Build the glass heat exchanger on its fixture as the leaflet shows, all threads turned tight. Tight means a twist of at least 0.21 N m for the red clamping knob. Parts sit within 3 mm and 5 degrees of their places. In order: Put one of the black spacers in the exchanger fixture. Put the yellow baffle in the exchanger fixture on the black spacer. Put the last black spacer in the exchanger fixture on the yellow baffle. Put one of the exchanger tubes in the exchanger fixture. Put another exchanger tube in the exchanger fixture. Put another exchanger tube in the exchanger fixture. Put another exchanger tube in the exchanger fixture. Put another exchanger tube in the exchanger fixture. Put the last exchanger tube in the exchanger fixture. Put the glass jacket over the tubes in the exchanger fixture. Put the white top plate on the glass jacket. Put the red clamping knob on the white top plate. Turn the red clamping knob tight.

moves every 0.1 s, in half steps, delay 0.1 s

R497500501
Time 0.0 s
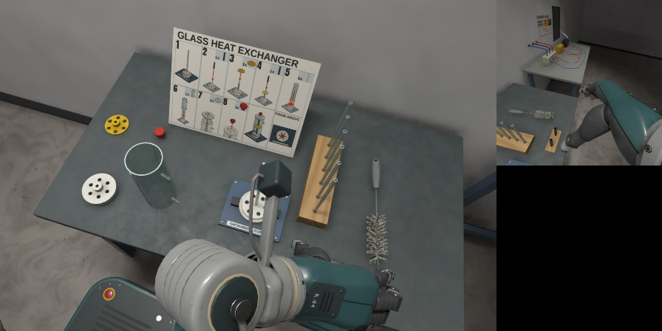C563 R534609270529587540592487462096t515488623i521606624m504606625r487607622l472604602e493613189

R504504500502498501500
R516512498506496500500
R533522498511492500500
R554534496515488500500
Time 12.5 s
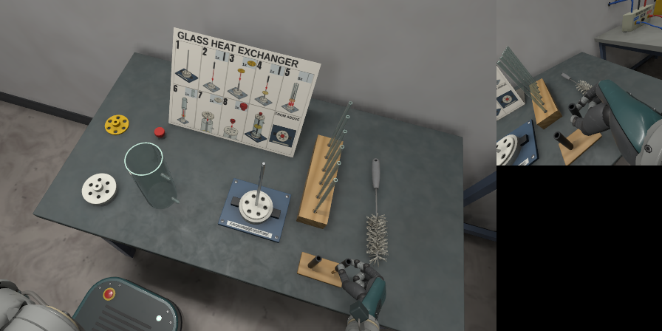C563 R565692285468562572592500540003t515534624i516560625m506544563r490541557l479540552e488670196

R489456526500526500500
R485458533500532500500r499502499l500501500
R483456536500534500500
R482454540501536498500
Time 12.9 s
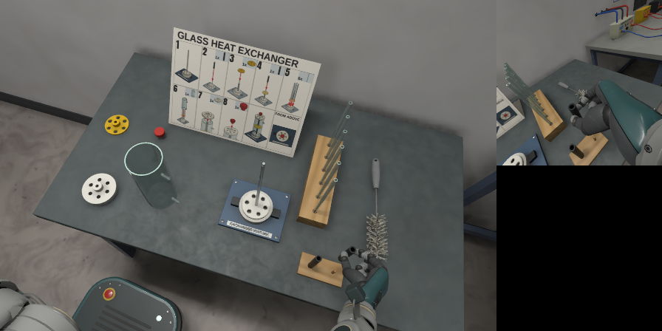C563 R564682291483562577598500521003t515534624i516560625m506545562r490542556l478542551e488667192

R483454541503538499500
R483454541502538501500
R486456540500538500500
R488458536500536500500
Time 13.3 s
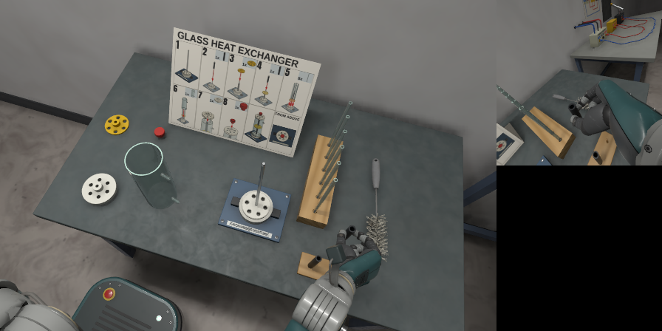C563 R561673300505562578600500493003t515534624i516560625m506545562r490543556l478542551e491671199

R488464530500530500500e530498538
R490474520500522500500e526492526
R493482512501514498500e517492518
R495490507
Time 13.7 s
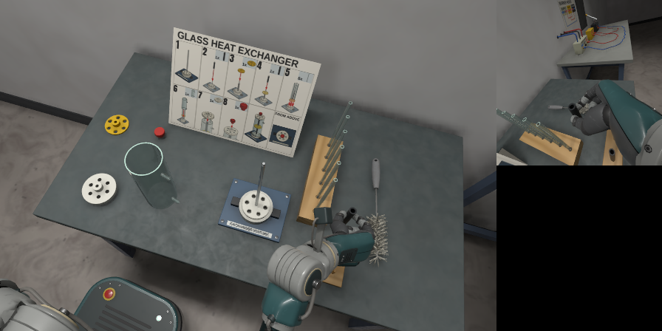C563 R560666305521562576596500473003t515534624i516560625m506545562r490543556l478542551e496670206

R497496503500502500500
hold
hold
R496498498
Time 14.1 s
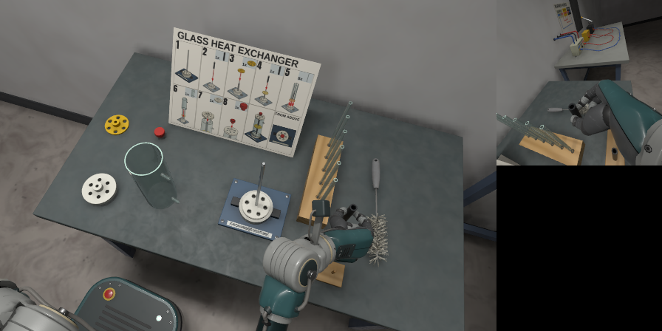C563 R560665306522562575596500471003t515534624i516560625m506545562r490543556l478542551e496670206

B494505503
B483512507
Rt503511497 B470521512
B460527516
